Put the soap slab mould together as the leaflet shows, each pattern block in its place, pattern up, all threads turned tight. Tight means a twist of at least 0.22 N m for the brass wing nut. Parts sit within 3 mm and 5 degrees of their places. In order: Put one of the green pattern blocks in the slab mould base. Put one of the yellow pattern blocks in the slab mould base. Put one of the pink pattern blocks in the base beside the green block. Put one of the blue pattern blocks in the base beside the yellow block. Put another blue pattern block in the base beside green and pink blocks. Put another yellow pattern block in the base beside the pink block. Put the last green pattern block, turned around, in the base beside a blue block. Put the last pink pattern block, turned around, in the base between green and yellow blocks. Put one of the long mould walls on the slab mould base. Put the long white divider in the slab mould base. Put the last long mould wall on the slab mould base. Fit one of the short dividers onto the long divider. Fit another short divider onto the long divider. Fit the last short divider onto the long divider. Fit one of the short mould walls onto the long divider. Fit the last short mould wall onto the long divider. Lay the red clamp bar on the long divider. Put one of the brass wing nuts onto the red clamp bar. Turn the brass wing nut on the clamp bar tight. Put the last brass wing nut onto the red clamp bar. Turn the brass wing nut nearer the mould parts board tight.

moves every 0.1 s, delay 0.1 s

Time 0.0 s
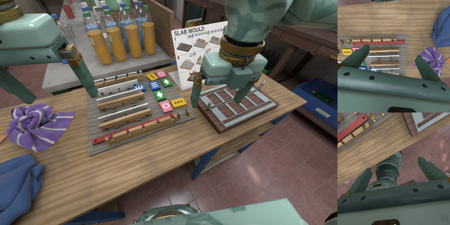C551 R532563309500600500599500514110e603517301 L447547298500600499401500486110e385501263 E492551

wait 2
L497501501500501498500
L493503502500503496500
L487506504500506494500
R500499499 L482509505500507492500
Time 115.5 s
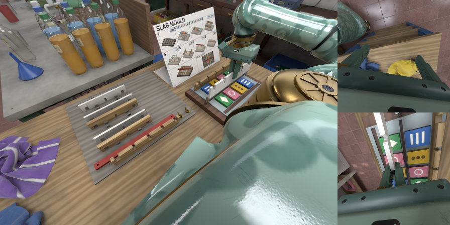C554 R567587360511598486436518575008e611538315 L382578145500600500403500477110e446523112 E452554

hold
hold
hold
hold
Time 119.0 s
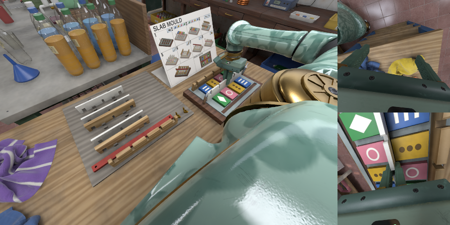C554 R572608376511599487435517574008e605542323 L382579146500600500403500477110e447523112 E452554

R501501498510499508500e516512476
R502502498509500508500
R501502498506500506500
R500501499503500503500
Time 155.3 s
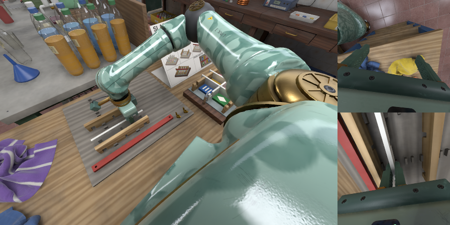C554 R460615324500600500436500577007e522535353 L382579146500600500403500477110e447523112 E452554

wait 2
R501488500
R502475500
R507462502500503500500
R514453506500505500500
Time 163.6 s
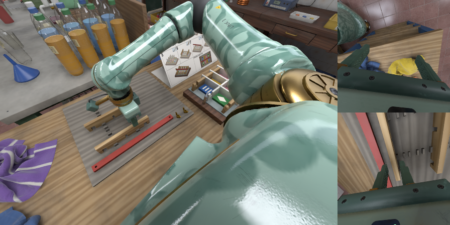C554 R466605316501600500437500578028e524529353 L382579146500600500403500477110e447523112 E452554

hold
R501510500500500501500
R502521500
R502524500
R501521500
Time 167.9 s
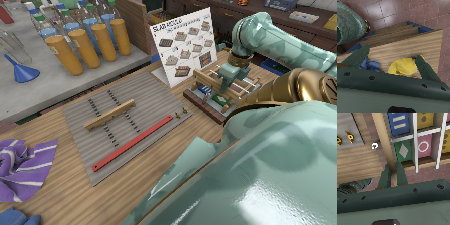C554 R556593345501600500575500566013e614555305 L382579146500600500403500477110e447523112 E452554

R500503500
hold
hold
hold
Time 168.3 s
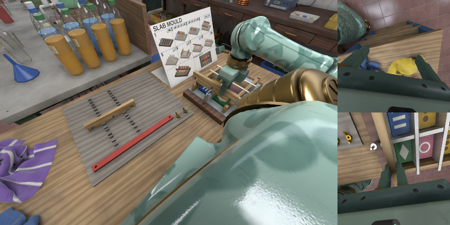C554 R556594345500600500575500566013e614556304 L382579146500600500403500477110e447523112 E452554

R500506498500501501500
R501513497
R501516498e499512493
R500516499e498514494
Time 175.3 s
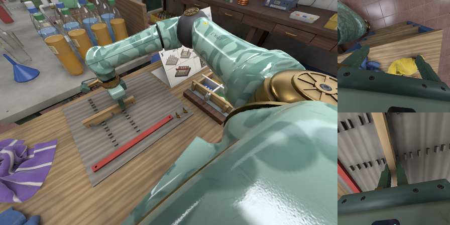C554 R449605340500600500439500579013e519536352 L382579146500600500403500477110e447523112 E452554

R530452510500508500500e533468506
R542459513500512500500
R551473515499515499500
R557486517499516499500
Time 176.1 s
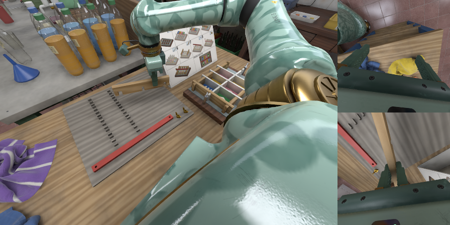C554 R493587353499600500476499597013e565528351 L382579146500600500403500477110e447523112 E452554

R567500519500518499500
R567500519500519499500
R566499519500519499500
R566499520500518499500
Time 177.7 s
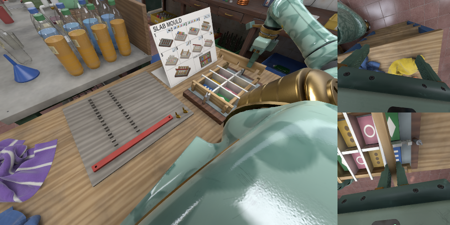C554 R600590386499600500572501569013e609552316 L382579146500600500403500477110e446523112 E452554

R518511504501505498500
R507510502
R502507500
R501504500
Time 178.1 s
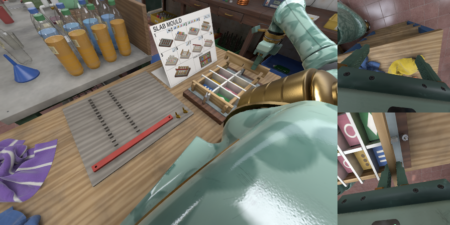C554 R604594387500600500575499566013e608555316 L382579146500600500403500477110e446523112 E452554

hold
hold
hold
R500506500
R500513499499500501500
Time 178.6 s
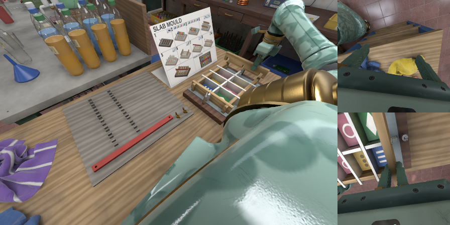C554 R605595387500600501575499566013e608555316 L382579146500600500403500477110e446523112 E452554

R500515499
R500515500
R500515500e498509499
R500515500e498510498
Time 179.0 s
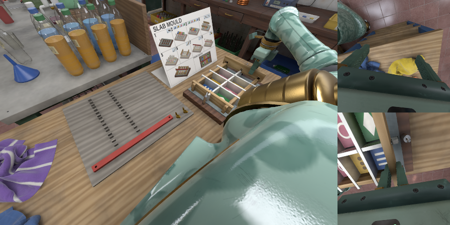C554 R604602387500600499575501566013e607558316 L382579146500600500403500477110e446523112 E452554

R500515500e499507497
R500515499e499506499
R500508500
hold
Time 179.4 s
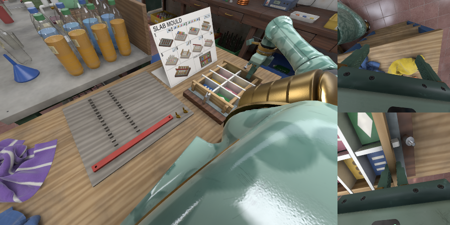C554 R605608387500600500575501566013e607560315 L382579146500600500403500477110e447523112 E452554

hold
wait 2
R500501499
R500502499
hold
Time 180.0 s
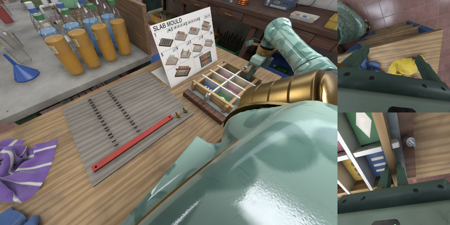C554 R605608387499600500575501566013e607560315 L382579146500600500403500477110e447523112 E452554

hold
R500500500500500500500
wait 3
R500500500500500500511
hold
hold
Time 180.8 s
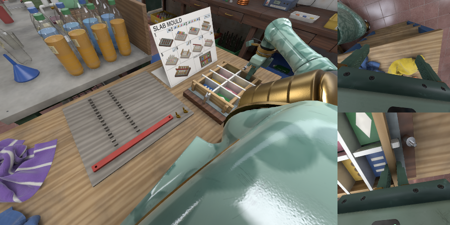C554 R605609387499600500575501566024e607560315 L382579146500600500403500477110e447523112 E452554

hold
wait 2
R500489500
R499478499500499499500
R493472496500497499500
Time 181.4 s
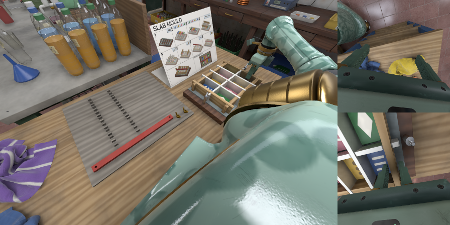C554 R604604387500600500575500566024e608558315 L382579146500600500403500477110e447523112 E452554

R484471491499494500508e504491497
R469474483499489500500e506493492
R456480476500484500500e508494488
R447488470499480500500e506497490
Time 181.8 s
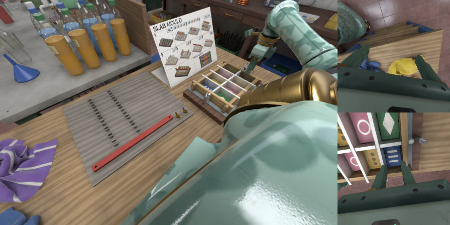C554 R592593380501600501564499577032e610555312 L382579146500600500403500477110e447523112 E452554

R444495468499478501500e504498493
R442500467499478501500e502495498
R441501466498478501500e499497504
R441501466498478501500e495497511
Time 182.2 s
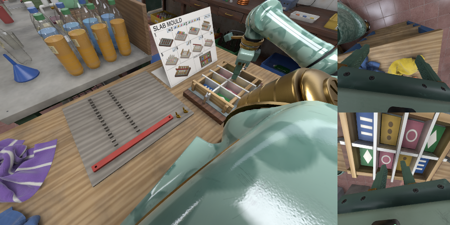C554 R568592366501600500536499593032e611553311 L382578146500600500403500477110e447523112 E452554

R441501468499478501500e492495517
R440501470499477501500e487490526
R438501473499476501500e480487535
R435501478499477501500e471480544
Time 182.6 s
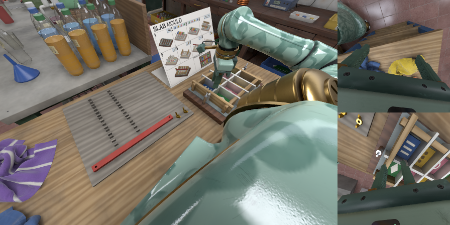C554 R542592353501600500502500600032e606549322 L382579146500600500403500477110e446523112 E452554

R434500481499478501500e463473548
R435500480499478501500
R437500478499479502500
R442501476500481502500
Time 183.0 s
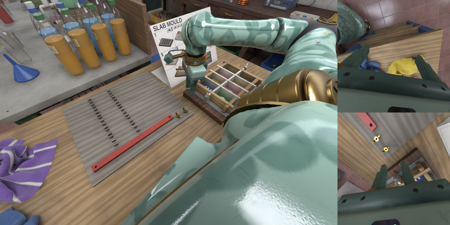C554 R515592344502600500471501596032e587536342 L382579146500600500403500477110e447523112 E452554

R449502473500483501500
R458506467499484501500
R466513462499485502500e452487515
R473524463499486502500
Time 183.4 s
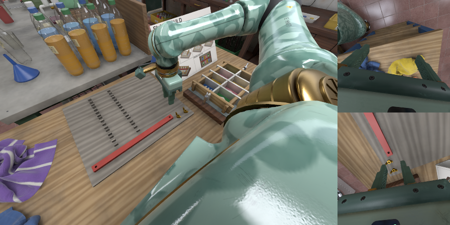C554 R497595330502600500449501586032e564527352 L382579146500600500403500477110e447523112 E452554

R477532467500488501500
R484533477500491501500
R490529488499495501500
R496521495499498501500
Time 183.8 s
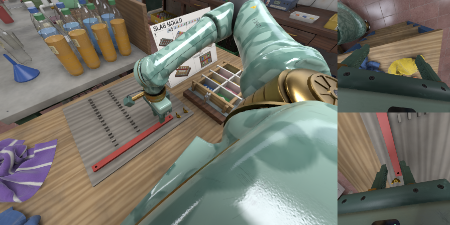C554 R490609320502600500438501578032e548531355 L382579146500600500403500477110e447523112 E452554

R499514498500499501500
R499507500
R499503500
R500501500
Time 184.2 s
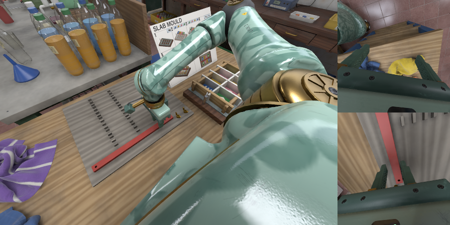C554 R489613320501600500437501578032e547533355 L382579146500600500403500477110e447523112 E452554

hold
hold
hold
R494501494
R486502488
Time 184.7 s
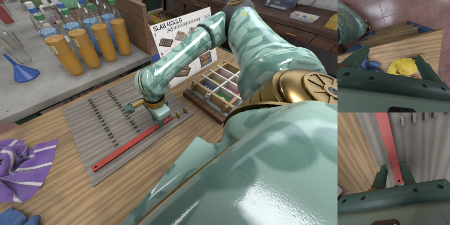C554 R488613319501600500437501578032e545533355 L382579146500600500403500477110e446523112 E452554

R478503483
R474504480500499501500
R475506479
R479507482
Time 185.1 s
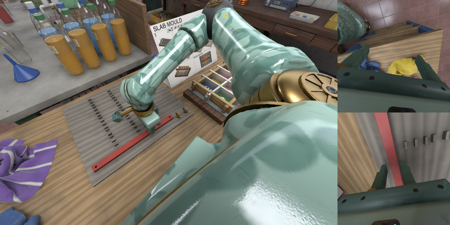C554 R478615311501600500437500577032e529534354 L382579146500600500403500477110e447523112 E452554

R488510490
R496513496
R500509499
hold
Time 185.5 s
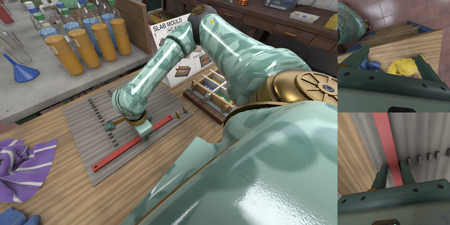C554 R475620308500600500437500577032e524537353 L382579146500600500403500477110e447523112 E452554

hold
R501499500500500500477
hold
R500500500
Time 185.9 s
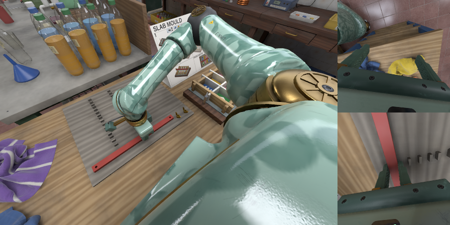C554 R475620308500600500437500577021e524537353 L382579146500600500403500477110e447523112 E452554

R500500500
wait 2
R501488501
R502474502
R506460505
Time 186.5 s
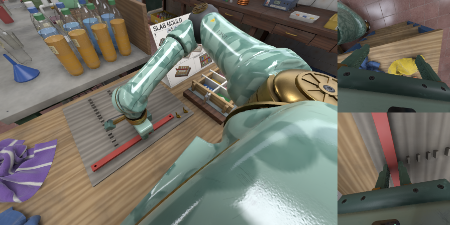C554 R475614309500600500437500577021e526534353 L382579146500600500403500477110e447523112 E452554

R511450511
R517447520
R522450528
R524462534
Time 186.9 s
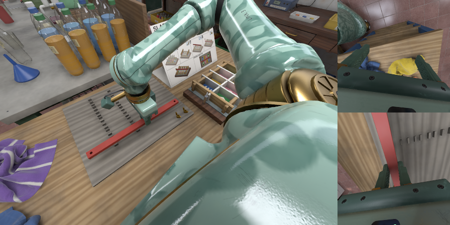C554 R482593317500600500437500577021e542522354 L382579146500600500403500477110e447523112 E452554

R527476537
R535487540
R545494542500499499500
R553498540
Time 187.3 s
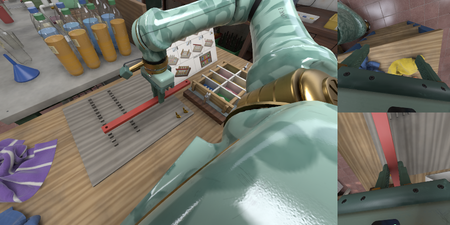C554 R497586333500600499436500577021e567525351 L382579146500600500403500477110e447523112 E452554

R558500537
R561501532501500499500
R563500528
R565500525e546538458
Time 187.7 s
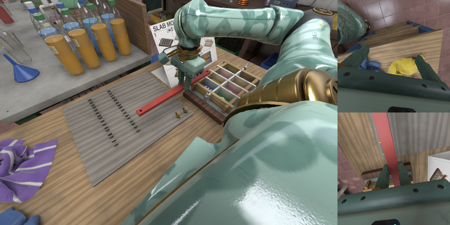C554 R521586347499600500435500576021e593539337 L382579146500600500403500477110e447523112 E452554

R565500525
R562501529500499499500
R560501533
R559501536
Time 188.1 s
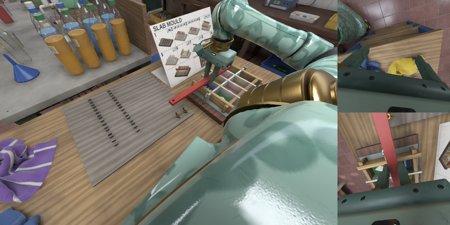C554 R547586360498600499434499575021e606551321 L382579146500600500403500477110e447523112 E452554

R558501537
R555504536501500498500
R550507534
R540510527
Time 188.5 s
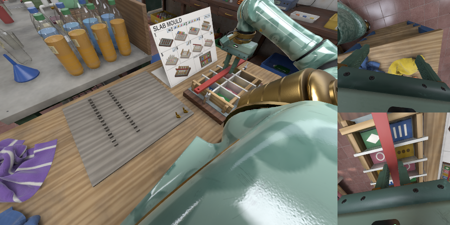C554 R570588375499600500434500575021e608553317 L382579146500600500403500477110e447523112 E452554

R529513518500499499500
R516512509
R506510503
R502507501
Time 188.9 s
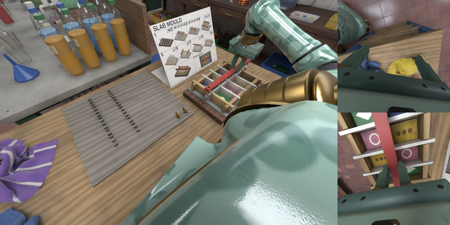C554 R578593380500600500434500575021e607556317 L382579146500600500403500477110e447523112 E452554

R501504500
hold
hold
hold
R500501500
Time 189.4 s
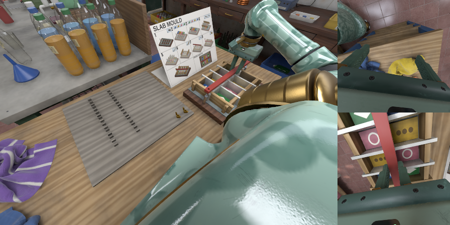C554 R578594380500600500434500575021e607556317 L382579146500600500403500477110e447523112 E452554

R500502499500501500500
R500503499
R500504499
R500505500
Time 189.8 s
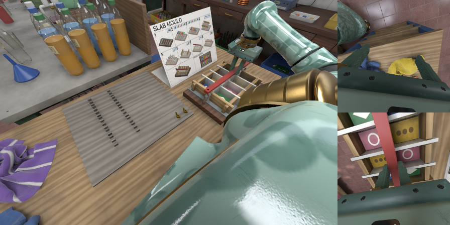C554 R578595380500600500434500575021e607557316 L382579146500600500403500477110e447523112 E452554

R500505500e498508499
R501505500e498508499
R500506500e500504498
R500506500
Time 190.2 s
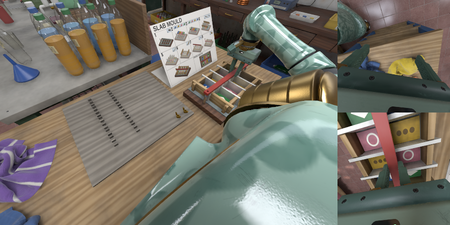C554 R578598380500600500434500575021e607559316 L382578146500600500403500477110e447523112 E452554

R500505500
R500505500
R500505499
R500505499
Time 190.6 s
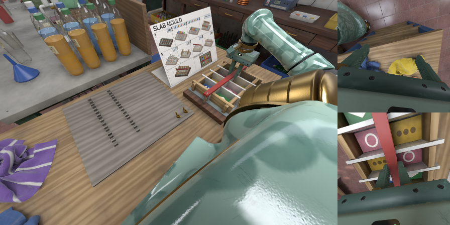C554 R578600380500600500434500575021e607560315 L382578146500600500403500477110e447523112 E452554

R500505500
hold
hold
hold
R501501500500500500511
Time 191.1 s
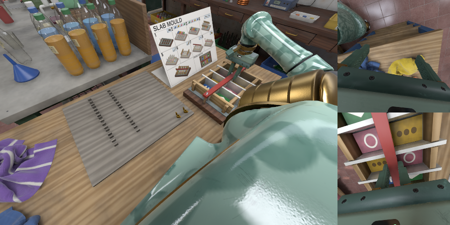C554 R578601380500600500434500575021e607560315 L382578146500600500403500477110e447523112 E452554

hold
R500500500
hold
hold
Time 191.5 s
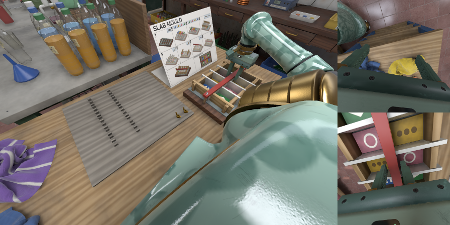C554 R578602380500600500434500575032e607560315 L382578146500600500403500477110e447523112 E452554

hold
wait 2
R500490500
R498480499500502500500
R489479493500507500500e502490502
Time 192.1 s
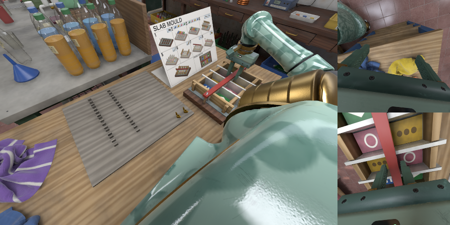C554 R578599380500600500435500576032e607558316 L382578146500600500403500477110e447523112 E452554

R479483485500514500500
R467487478501522500500
R458491472500528500497e504482501
R453496468500531500500e500483506
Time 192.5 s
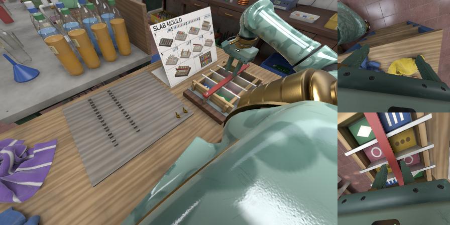C554 R567592373500600501456499590031e609552316 L382578146500600500403500477110e447523112 E452554

R451499466500533500500e497485510
R450500466500533501500e493485515
R449501468500533501500e489484521
R451503472500532501500e482484527
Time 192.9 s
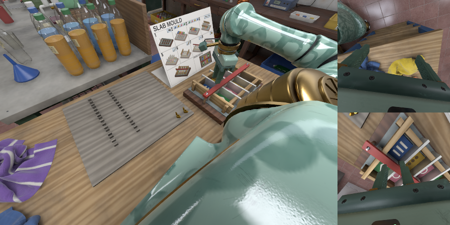C554 R546591358501600501502499600029e606545322 L382579146500600500403500477110e447523112 E452554

R453504477500530501500e479486529
R460508481500525501500
R468513482499521501500
R475520479500517501500
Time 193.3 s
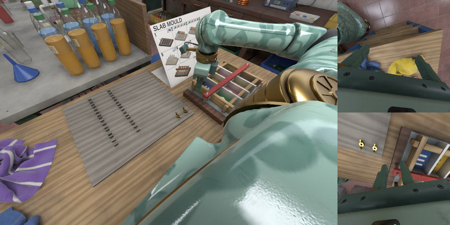C554 R528594349502600501542499591029e597540333 L382578146500600500403500477110e447523112 E452554

R480525476500514501500
R487527480500510501500
R493526488500506501500
R497520495500503501500
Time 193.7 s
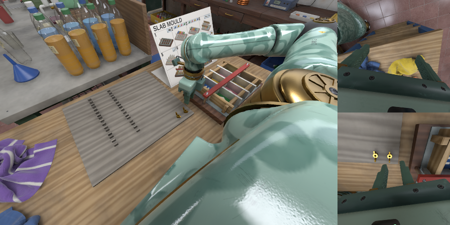C554 R521605340501600500559499581029e591539338 L382578146500600500403500477110e447523112 E452554

R499512499
R500506500
R500503500
R500502500
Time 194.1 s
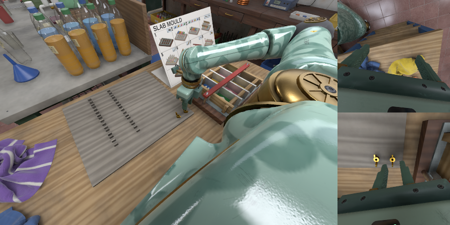C554 R520610339501600500560499580029e590540339 L382578146500600500403500477110e447523112 E452554

hold
hold
hold
R499509499500499500500
